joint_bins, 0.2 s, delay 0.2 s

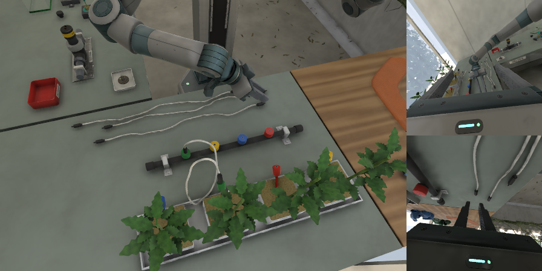R joints 61 46 -70 97 101 -56 -46, 630 -123 62, 7 70 -71, -99 10 0, 27. L joints 45 26 -16 114 -80 74 -43, 564 40 355, 6 -98 -19, -95 0 -31, 128. Torso joints 732. Camera 1051 -488 676, -47 17 -87, 33 94 1

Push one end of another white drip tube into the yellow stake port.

128 128 128 128 128 128 128 54 128 128 128 128 128 128 128 255 128
